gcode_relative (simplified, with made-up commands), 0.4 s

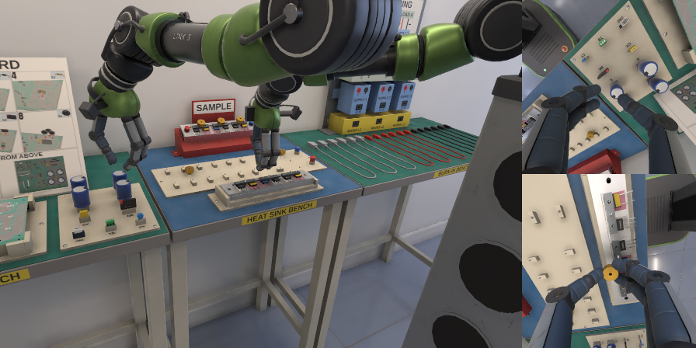R 410 63 71, 0 -1 -100, -100 9 0, 11, tips 0 -15 146, 12 13 146, -12 14 147. L 432 365 113, 0 0 -100, 70 71 0, 24, tips 0 21 146, 12 -20 147, -12 -20 146. Base. Camera -219 439 392, 77 -46 -43, -48 -87 7

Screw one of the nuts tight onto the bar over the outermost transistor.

T1 G91 G1 X-9.2 Y33.8 Z1.2 A-0.1 B0.0 C28.4 S0.0
T2 G91 G1 X0.0 Y0.0 Z0.0 A0.0 B0.0 C0.0 S23.7
